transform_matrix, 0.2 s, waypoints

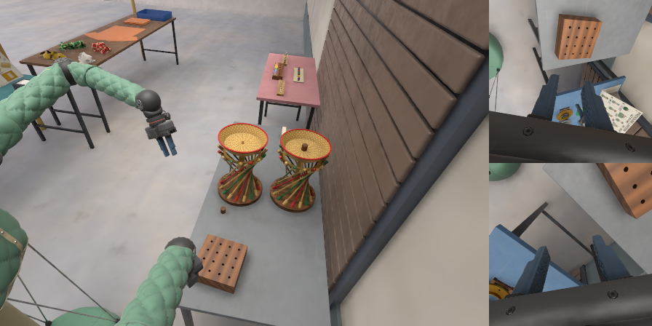R 658 -144 992, 0 0 -100, 86 51 0, 56. L 662 294 1214, 23 -43 -88, 73 -52 44, 30. Base. Camera 692 -539 1868, 24 71 -66, 96 -28 5
right matrix: -0.510 0.860 0.002 0.658 0.860 0.510 -0.002 -0.144 -0.003 0.001 -1.000 0.992; gripper: 0.056
left matrix: 0.640 0.733 0.228 0.662 0.743 -0.516 -0.425 0.294 -0.194 0.442 -0.876 1.214; gripper: 0.030
base: 0.000 0.000 0.000

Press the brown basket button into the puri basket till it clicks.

right matrix: -0.510 0.860 0.002 0.658 0.860 0.510 -0.004 -0.143 -0.004 0.000 -1.000 0.993
left matrix: 0.652 0.728 0.214 0.674 0.738 -0.543 -0.400 0.294 -0.175 0.419 -0.891 1.187; gripper: 0.056
